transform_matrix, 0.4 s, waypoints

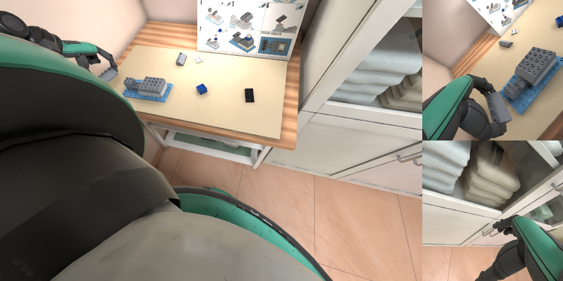R 527 -359 115, -1 0 -100, 99 -17 -1, 96, tips 15 -12 123, 21 106 124, 4 106 125, -13 107 122, -28 104 102. L 260 640 105, -1 -1 -100, -100 -5 1, 57, tips 16 -11 125, 24 -84 125, 6 -84 125, -10 -42 56, -22 -42 51. Base. Camera 112 39 465, 32 30 -90, 56 -82 -8
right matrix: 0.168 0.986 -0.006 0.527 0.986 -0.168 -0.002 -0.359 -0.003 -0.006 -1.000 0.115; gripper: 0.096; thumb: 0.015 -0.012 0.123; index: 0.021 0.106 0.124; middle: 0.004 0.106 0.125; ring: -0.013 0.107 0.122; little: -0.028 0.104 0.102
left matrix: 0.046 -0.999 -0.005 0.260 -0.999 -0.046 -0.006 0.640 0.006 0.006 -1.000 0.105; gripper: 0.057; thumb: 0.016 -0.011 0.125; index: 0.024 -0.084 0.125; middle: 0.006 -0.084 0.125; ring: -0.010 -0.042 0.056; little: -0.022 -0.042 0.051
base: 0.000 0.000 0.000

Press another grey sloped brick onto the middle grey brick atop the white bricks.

left matrix: -0.393 -0.920 -0.006 0.272 -0.920 0.393 -0.008 0.620 0.010 0.002 -1.000 0.105; gripper: 0.042; thumb: 0.020 -0.055 0.112; index: 0.022 -0.060 0.121; middle: 0.006 -0.062 0.119; ring: -0.011 -0.042 0.056; little: -0.021 -0.042 0.051
